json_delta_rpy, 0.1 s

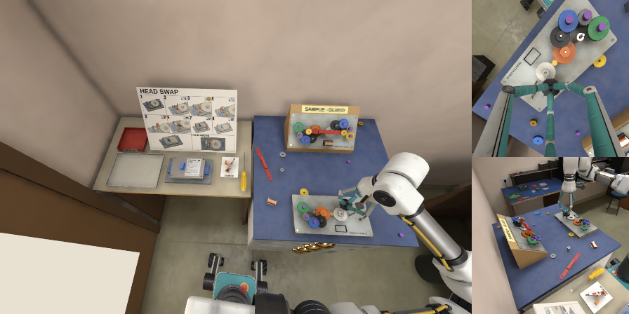R 446 -385 76, 0 0 -100, 95 31 0, 13, tips 0 -11 199, 11 6 199, -12 7 199. Base. Camera 187 -1 830, 47 7 -88, 13 -99 -1

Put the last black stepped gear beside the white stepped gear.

{"arm": {"position": {"x": -0.9, "y": -0.1, "z": -2.0}, "grip": 0.00}}
